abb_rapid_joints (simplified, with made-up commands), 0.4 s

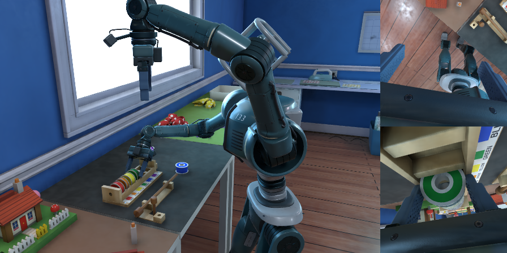R joints 35 49 -34 88 89 -66 130, 533 -244 58, 30 61 -73, -90 44 -1, 63. L joints 159 24 -137 65 -33 111 -155, 420 233 531, 0 0 -100, 0 -100 0, 110. Torso joints 480. Base. Camera 356 1055 694, -6 -95 -31, -100 7 -1
T_ROB_R: MoveAbsJ [34.5,49.5,-33.9,88.1,88.6,-65.5,130.1], v10, fine, tool0;
T_ROB_R: g_MoveTo 62.8;
T_ROB_L: MoveAbsJ [159.2,23.6,-137.2,65.3,-33.4,110.6,-154.7], v10, fine, tool0;
T_ROB_L: g_MoveTo 110.0;
Set_torso [480.5];
Set_base [0.0,0.0,0.0];

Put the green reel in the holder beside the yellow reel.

T_ROB_R: MoveAbsJ [34.4,49.4,-33.9,88.0,88.7,-65.4,129.9], v10, fine, tool0;
T_ROB_R: g_MoveTo 81.8;
Set_base [-0.2,0.0,0.0];
